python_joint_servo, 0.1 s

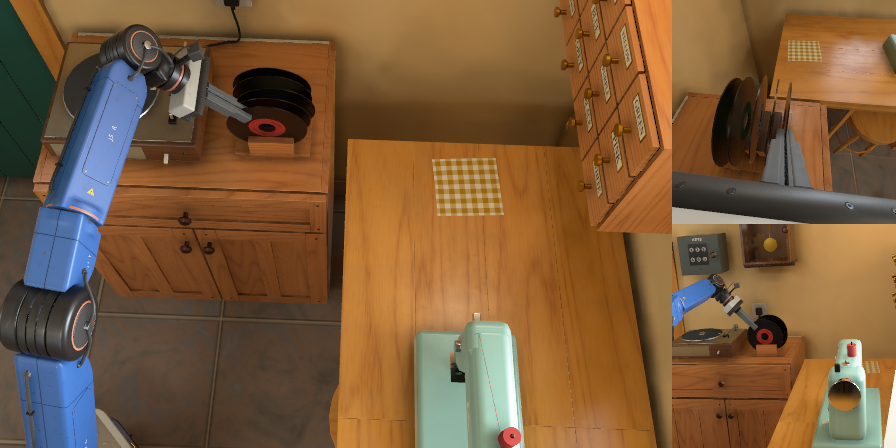R joints -37 29 57 -40 84 -95, 1059 293 951, 51 -42 -75, -71 -70 -10, 1. Camera 631 -438 2131, 30 32 -90, 73 -68 1
arm.servo_j([-0.641, 0.501, 0.993, -0.707, 1.463, -1.656])
arm.gripper.move(0.001)

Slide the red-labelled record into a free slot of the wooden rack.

arm.servo_j([-0.641, 0.505, 0.989, -0.704, 1.469, -1.661])
arm.gripper.move(0.013)
